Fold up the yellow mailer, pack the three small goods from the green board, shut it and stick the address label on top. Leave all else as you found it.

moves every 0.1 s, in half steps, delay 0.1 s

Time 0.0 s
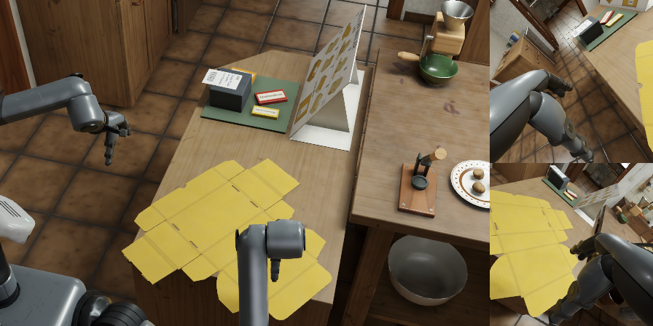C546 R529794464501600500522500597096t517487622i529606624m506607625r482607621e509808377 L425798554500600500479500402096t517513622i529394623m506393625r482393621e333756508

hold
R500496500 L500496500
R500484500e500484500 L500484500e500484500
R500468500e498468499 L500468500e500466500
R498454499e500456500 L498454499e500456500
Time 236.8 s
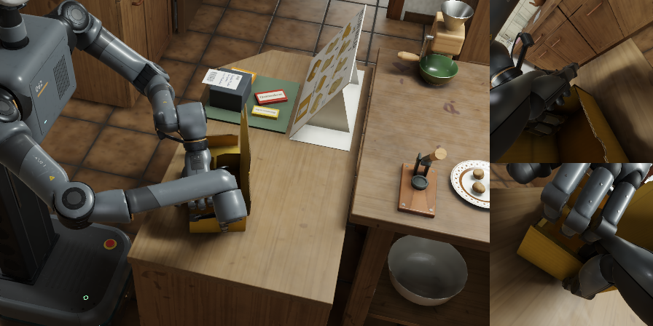C546 R498839517503600500502500600005t517537623i524558624m506559623r486560621e414780484 L480825532512599504490497599000t566405580i527419605m506419611r484421606e440805632

hold
R502498501t501507498i500496499m500498499r500499500
Rt499500500i500499500m500499500r500501500
R499498502t500499500i500501500m500501500
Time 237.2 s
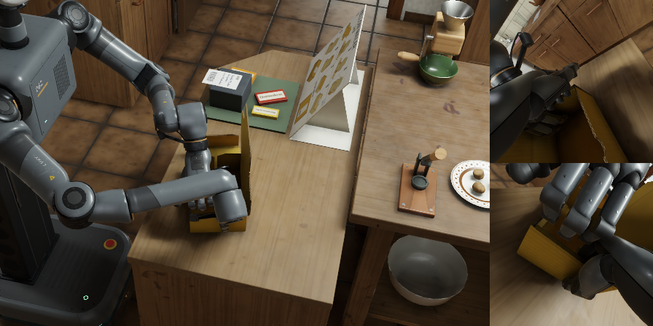C546 R498839517503600500502500600006t517537623i525558625m506560624r486561621e414779485 L480825532512599504490497599000t566405580i527419605m506415611r484421606e441805632

Rt500499500i500501500m500502500r500502500 L499500502
Rt501498500i500502500m500503500r500503500
Rt500498500i500503500m500503500r500503500
Rt500492500i501508500m500507500r499506500
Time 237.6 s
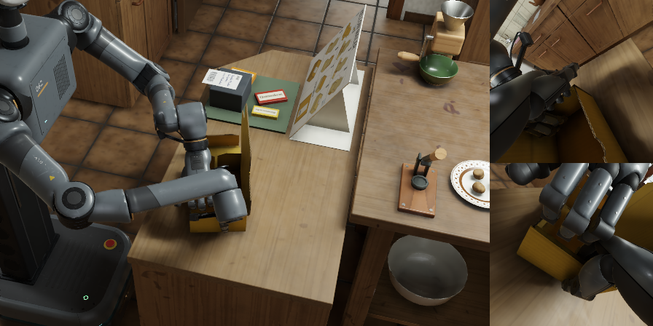C546 R498839518503600500502500600011t517534623i525560625m506562624r486563621e414779484 L480825533512599504490497599000t566405580i527419605m506415611r484421606e441805632

Rt500492500m500505500r500504500
Rm500503501r500503500
hold
Rt500504500i500496500m500499500r500498500 L500498500
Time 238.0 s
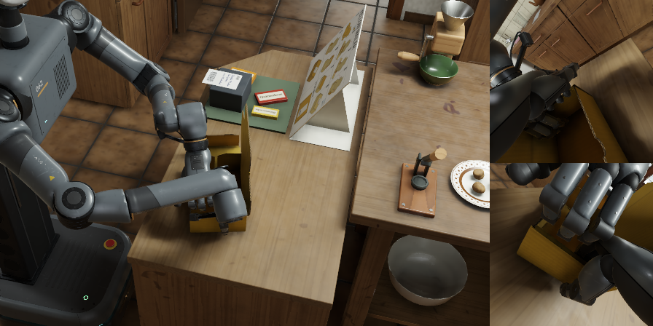C546 R498839518503600500502500600025t517526623i525568625m506568624r486568621e414779484 L480825533512599504490497599000t566405580i527419605m506415611r484421606e441805632

Rt500505500i499495500m500495500r500496500 L499488502500504500500
R500502500i499494500r500496500 L496478505500508500500
Rt500504500i499494500m500495500r500496500 L493470512500508500500
Ri499494500m500495500r500496500 L490466524
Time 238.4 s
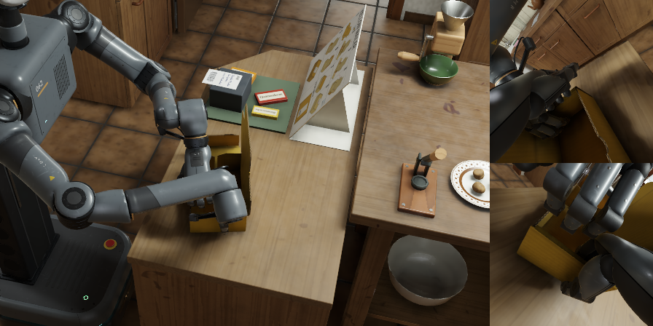C546 R498839518503600500502500600015t517531623i525562625m506563625r486564621e414779484 L480822533512599504494497600000t566405580i527419605m506415611r484421606e441804632

Rt500503500i499494500m500495500r500496500 L498464551497504501500
Rt500503500i499493499m500495500r500495500 L510464578495508502500
Rt500499500i500499499m500495500r500495500 L516466590492510503500
Rm500495500r500495500 L517468592492510503500
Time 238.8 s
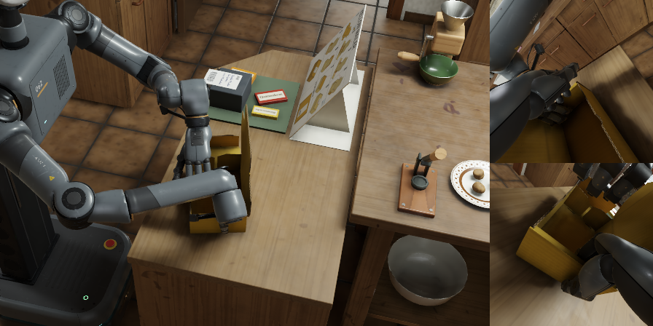C546 R498839517503600500502500600008t517533624i524557625m506558625r486560621e414779484 L479815543512599501498499600000t566405580i527419605m506415611r484421606e442804640

R497500503500504500500t501508498i500495499m500498499r501493500 L520470591494512504500
R491500505500508500500t502524491i499486495m500496497r500497499 L522472590494512504500
R485502509500512500500t505538482i498479491m500492495r500495498 L529478589494510504500e487500546
R482502512500514500500t506540479i498478489m500490494r501493497 L535484591494510504500
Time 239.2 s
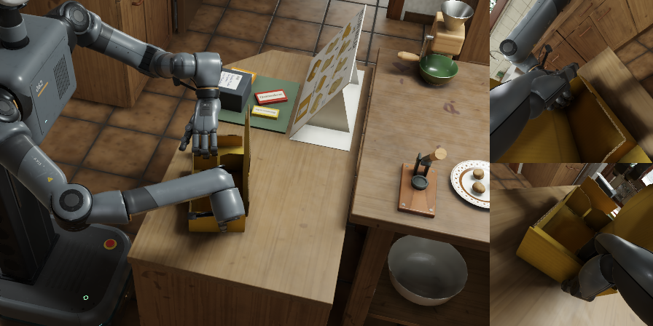C546 R497839519503600500506500600004t517534623i524554624m506555624r487556621e412780483 L484807565509599493507506600000t566405580i527419605m506415611r484421606e439804653

R480502515500516500500t506538480m500490495r500494497e474498474 L539490591494510504500
R482502516500516500500 L542492590494510504500
R482502516500514500500 L545494589494510504500
R483502514500514500500 L541494581495510502500
